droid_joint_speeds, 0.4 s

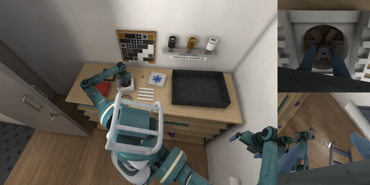R joints -2 116 18 99 119 -100 16, 362 -441 283, 0 0 -100, 0 -100 0, 110. L joints 43 86 -45 101 -93 88 -133, 380 487 56, 0 0 -100, 55 -84 0, 33. Torso joints 372. Base. Camera -67 -175 1055, 37 41 -84, 66 -75 -7

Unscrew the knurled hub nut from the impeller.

[0.00, 0.00, 0.00, 0.00, 0.00, 0.00, 0.00, 0.00, -0.01, -0.01, 0.02, 0.00, -0.01, 0.01, -1.14, 1.00, 0.000, 0.000, 0.000, 0.000]
